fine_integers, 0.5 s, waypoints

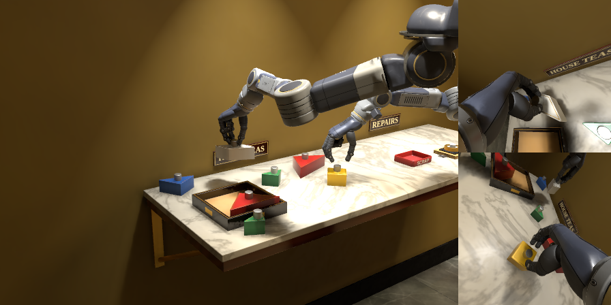R 440 -62 91, 0 0 -100, 76 65 0, 37, tips 15 21 124, 24 72 125, 6 73 125, -10 40 66, -21 39 60. L 689 181 158, 0 0 -100, -100 -7 0, 15, tips 15 -29 124, 24 -59 125, 7 -61 125, -9 -41 57, -21 -40 52. Base. Camera -330 1290 615, 65 -69 -31, -73 -68 -1
43980,-6200,9121,-13129,-28514,-11,3664,1513,2108,12429,2389,7233,12520,596,7310,12538,-991,4003,6566,-2132,3921,5958,68900,18106,15761,-22944,21414,-58,1543,1545,-2937,12385,2432,-5876,12525,655,-6084,12503,-948,-4077,5717,-2143,-4045,5181,0,0,0

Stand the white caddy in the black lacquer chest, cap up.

43989,-6150,9118,-13134,-28517,8,3646,1514,2053,12437,2386,7239,12518,598,7318,12543,-999,4015,6590,-2079,3939,5947,63389,29832,15072,-26847,16291,-6,72,1738,-4852,11793,2202,-4826,12149,601,-5121,12101,-1048,-4170,5635,-2149,-4162,5067,-7,9,-1
